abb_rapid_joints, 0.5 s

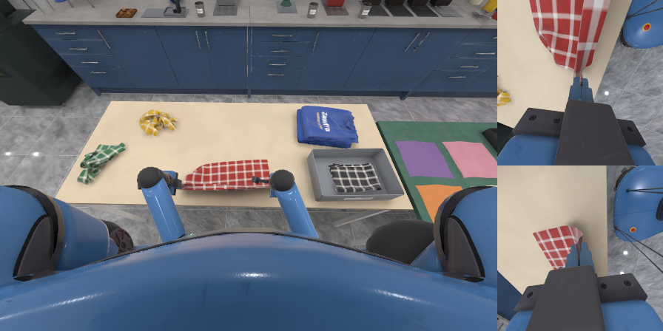R joints -25 -14 129 -6 -101 114, 361 -112 142, 24 -1 -97, -97 2 -24, 6. L joints 25 -13 128 6 -102 -114, 369 325 144, 24 0 -97, -97 2 -24, 3. Torso joints 760. Base. Head 0 62. Camera 94 0 867, 47 0 -88, 0 -100 0
T_ROB_R: MoveAbsJ [-24.9,-14.5,128.5,-6.2,-101.5,113.9], vmax, fine, tool0;
T_ROB_R: g_MoveTo 6.4;
T_ROB_L: MoveAbsJ [24.9,-12.8,127.6,6.0,-102.1,-113.9], vmax, fine, tool0;
T_ROB_L: g_MoveTo 2.9;
Set_torso [759.9];
Set_base [0.0,0.0,0.0];
Set_head [0.1,62.0];

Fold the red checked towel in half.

T_ROB_R: MoveAbsJ [-22.2,-7.6,132.1,-10.6,-98.6,109.2], vmax, fine, tool0;
T_ROB_R: g_MoveTo 0.1;
T_ROB_L: MoveAbsJ [23.1,-5.5,130.3,10.8,-99.6,-109.8], vmax, fine, tool0;
T_ROB_L: g_MoveTo 4.8;
